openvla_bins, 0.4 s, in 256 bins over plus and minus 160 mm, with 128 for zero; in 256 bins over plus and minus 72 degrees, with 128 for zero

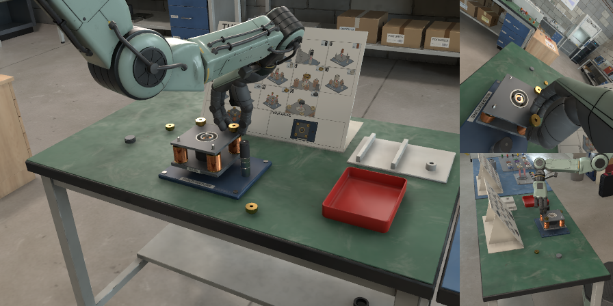R 9 -65 1081, 5 88 48, -73 -29 62, 30, tips 20 32 149, 31 81 150, 8 81 150, -13 49 80. Base. Camera 565, -5 -88 -47

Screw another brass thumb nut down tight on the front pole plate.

129 128 129 125 77 100 66 128 128 128 128 128 128 128 128 128 128 128 128 128 128 128
